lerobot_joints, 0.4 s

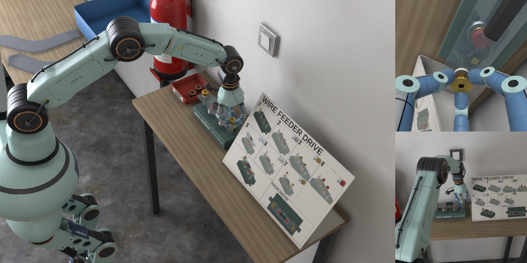R joints 13 45 67 -4 57 -12, 605 -170 122, 3 -11 -99, 100 3 3, 20, tips 0 -16 146, 15 9 145, -17 10 146. Torso joints 269. Base. Camera -75 -1178 1361, 32 60 -73, 88 -47 1
{"j1.pos": 13.2, "j2.pos": 44.8, "j3.pos": 66.8, "j4.pos": -4.5, "j5.pos": 57.1, "j6.pos": -12.4, "grip.pos": 14, "thumb_x.pos": 0.0, "thumb_y.pos": -16.4, "thumb_z.pos": 145.6, "index_x.pos": 14.7, "index_y.pos": 9.2, "index_z.pos": 145.0, "middle_x.pos": -16.9, "middle_y.pos": 9.9, "middle_z.pos": 145.8, "t1.pos": 269.2, "forward.pos": 0.0, "left.pos": 0.0, "turn_left.pos": 0.0}

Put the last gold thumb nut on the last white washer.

{"j1.pos": 13.1, "j2.pos": 44.8, "j3.pos": 67.2, "j4.pos": -4.9, "j5.pos": 56.6, "j6.pos": 41.3, "grip.pos": 3, "thumb_x.pos": 0.0, "thumb_y.pos": 2.6, "thumb_z.pos": 135.5, "index_x.pos": -9.4, "index_y.pos": -4.6, "index_z.pos": 129.8, "middle_x.pos": 7.1, "middle_y.pos": -5.2, "middle_z.pos": 129.8, "t1.pos": 269.1, "forward.pos": 0.0, "left.pos": 0.0, "turn_left.pos": 0.0}
